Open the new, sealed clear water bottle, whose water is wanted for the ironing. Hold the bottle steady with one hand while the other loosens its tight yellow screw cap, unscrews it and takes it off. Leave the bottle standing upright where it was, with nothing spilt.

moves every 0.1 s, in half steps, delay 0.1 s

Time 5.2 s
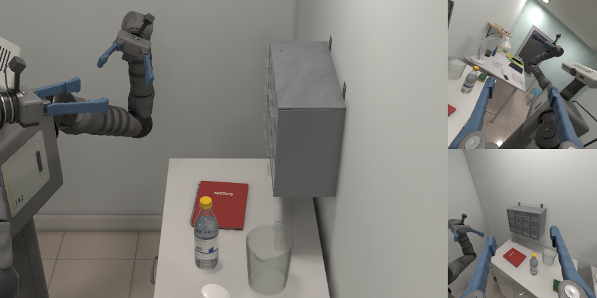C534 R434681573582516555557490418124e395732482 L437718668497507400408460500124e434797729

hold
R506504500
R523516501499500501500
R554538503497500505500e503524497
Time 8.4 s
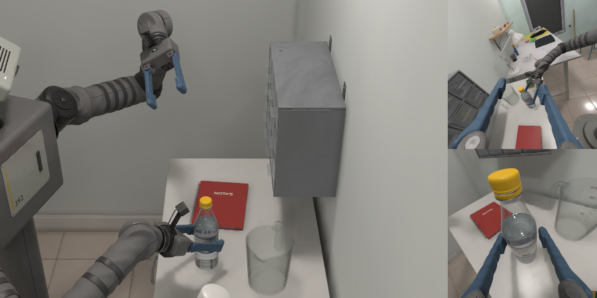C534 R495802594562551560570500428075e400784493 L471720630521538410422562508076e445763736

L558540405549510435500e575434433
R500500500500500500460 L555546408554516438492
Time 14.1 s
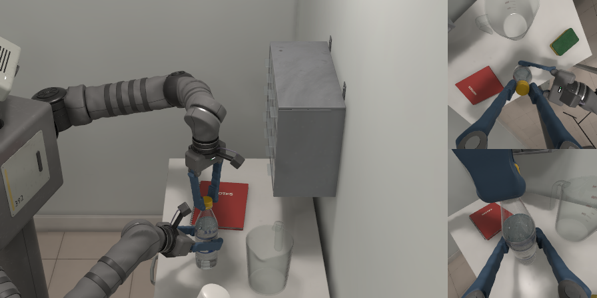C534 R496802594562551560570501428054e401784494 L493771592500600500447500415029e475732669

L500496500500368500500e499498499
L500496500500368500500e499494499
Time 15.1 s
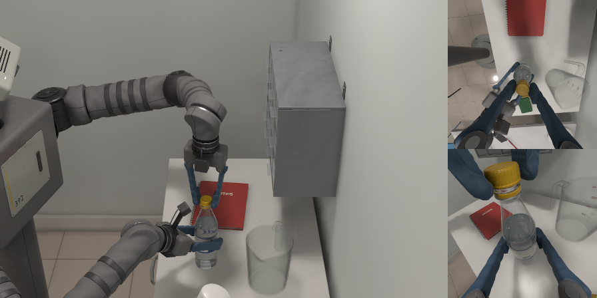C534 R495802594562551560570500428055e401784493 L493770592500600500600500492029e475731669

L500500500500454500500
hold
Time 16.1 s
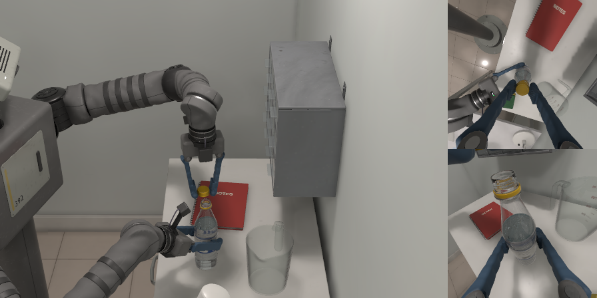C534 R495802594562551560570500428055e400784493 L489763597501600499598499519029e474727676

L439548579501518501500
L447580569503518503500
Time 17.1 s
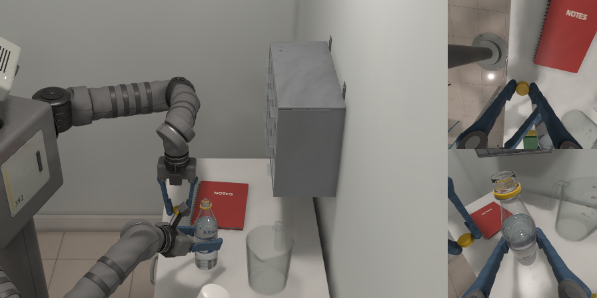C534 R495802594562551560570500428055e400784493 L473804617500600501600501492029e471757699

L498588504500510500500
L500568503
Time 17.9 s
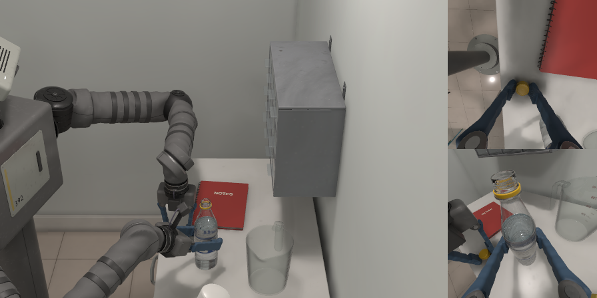C534 R495802594562551560570500428055e400784493 L473821618500600500599500486029e469765701

hold
hold
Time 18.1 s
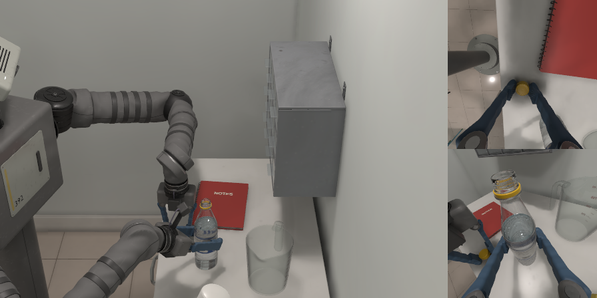C534 R495802594562551560570500428055e400784493 L473821618500600500599500486029e469765701

hold
R501500501500500500536 L500500500500500500524
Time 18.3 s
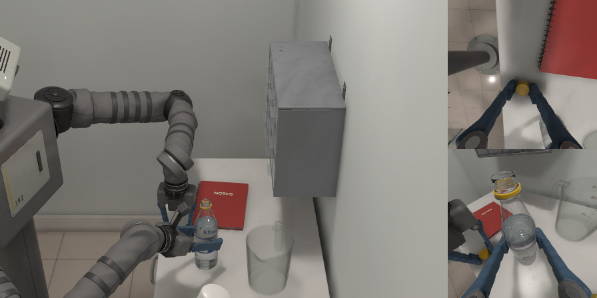C534 R495802594562551560570500428055e400784493 L473821618500600500599500486029e469765701

hold
hold
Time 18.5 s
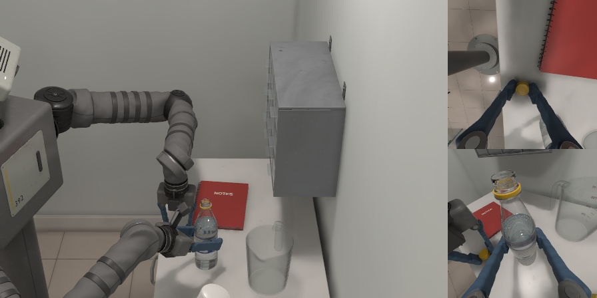C534 R495802594562551560570500428055e401784493 L473821618500600500599500486029e469765701

R500500500
hold
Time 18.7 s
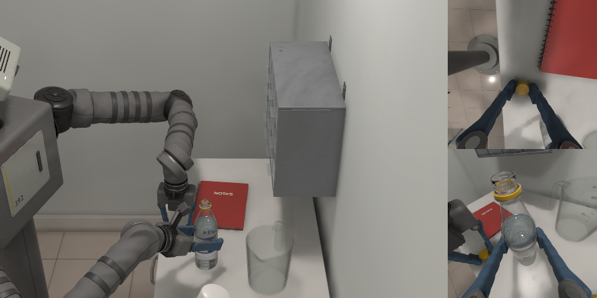C534 R495802594562551560570500428082e401784494 L473821618500600500599500486038e469765701

hold
R496496496 L503494500
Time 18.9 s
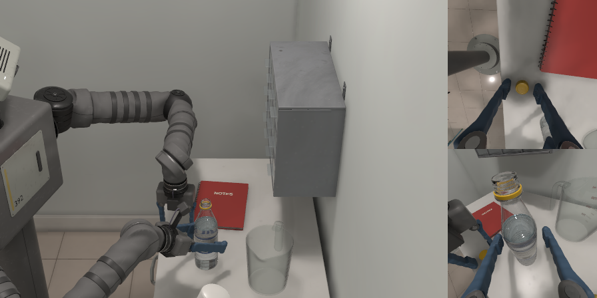C534 R495802594562551560570500428091e401784494 L473821618500600500599500486053e469765701

R485484486 L503474500
R473470473 L499446501497500494500
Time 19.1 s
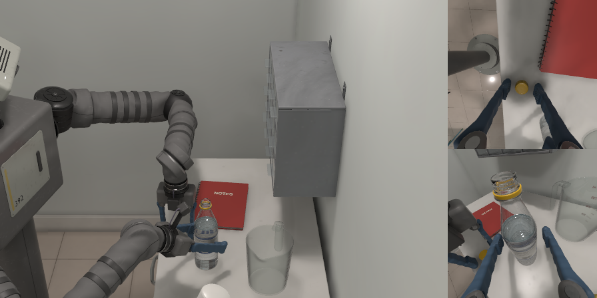C534 R495801594562551560570500428091e400783493 L473821618500600500599500486053e469764701

R458456459 L494414503491500484500
R450448453 L490396507486500475500
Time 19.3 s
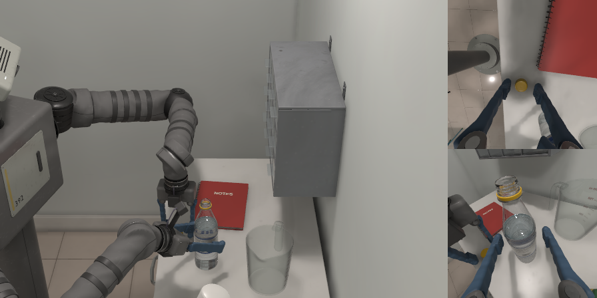C534 R492798591562551560570500428091e397782489 L473815618502600499599498486053e469761702

R446442449 L484390509482500471500
R446444449 L478398512483500472500
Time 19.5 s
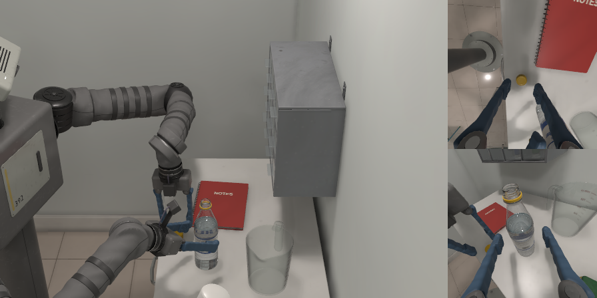C534 R487793587562550560569500428091e393779485 L472805619511599494598488487053e468756705

R448444450 L477414513486500475500
R452450455 L481436512491500481500
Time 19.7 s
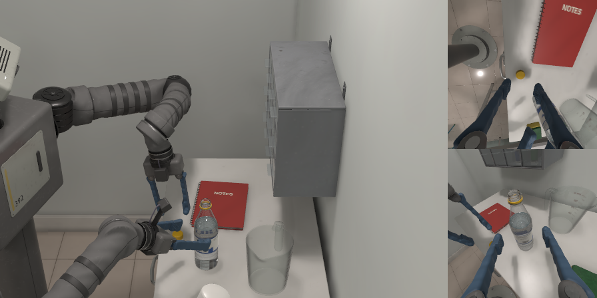C534 R483788582562550560569500428091e388775480 L470796620520597488597478487053e467752708

R460456461501500501500 L488464508
R471468470 L496486504497500497500
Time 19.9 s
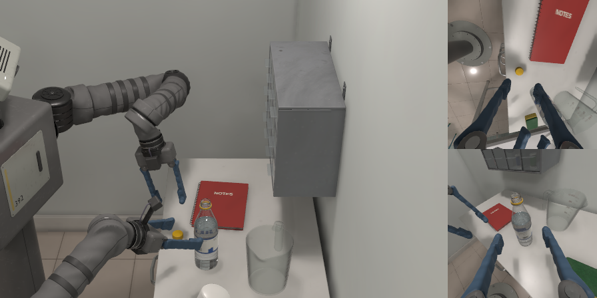C534 R478784578562551560569500428091e384773477 L468790621526595485595472488053e467750709

R483482483 L500498500
L500500500500500500500
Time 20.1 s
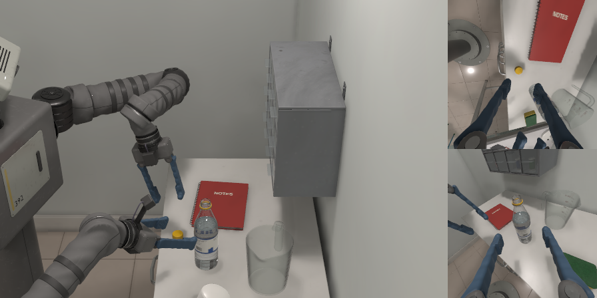C534 R476781575562550560569500428091e382771476 L468789621527595485595471488053e467750710

hold
hold
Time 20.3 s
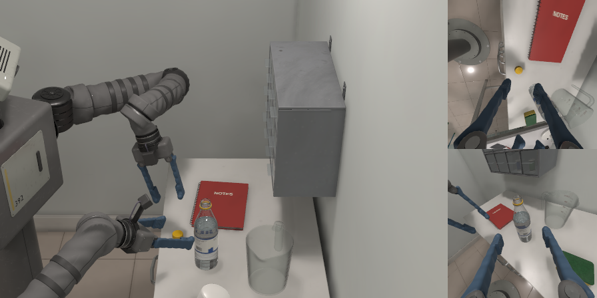C534 R475780575562550560569500428091e382771475 L467789621527595485595471488053e467750709

hold
hold
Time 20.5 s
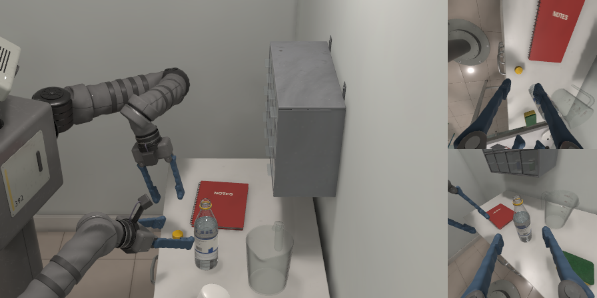C534 R475780575562551560569501428091e382771475 L467789621527595485595471488053e467750709

hold
hold
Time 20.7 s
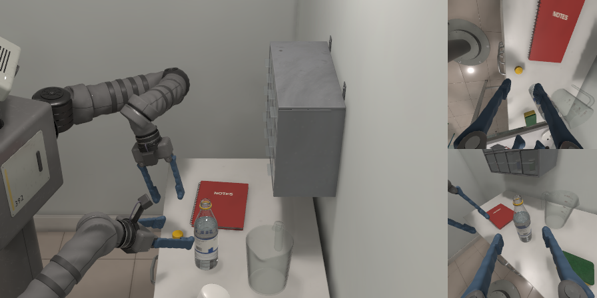C534 R475780575562551560569501428091e382771476 L467789621527595485595472488053e467750709

hold
hold
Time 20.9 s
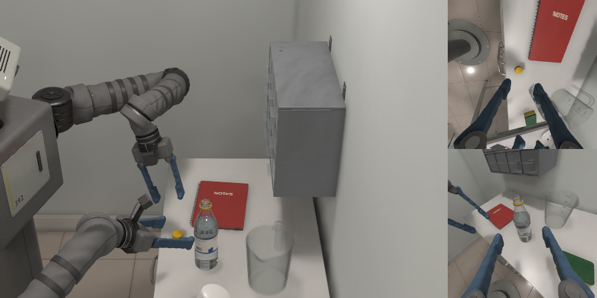C534 R475780575562551560569501428091e382771476 L467789621527595485595472488053e467750709

hold
hold
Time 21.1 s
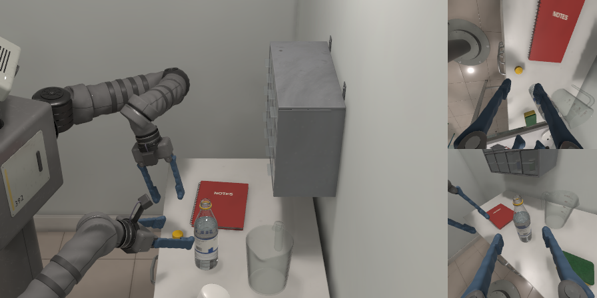C534 R475780575562551560569501428091e382771476 L467789621527595485595472488053e467750709

done
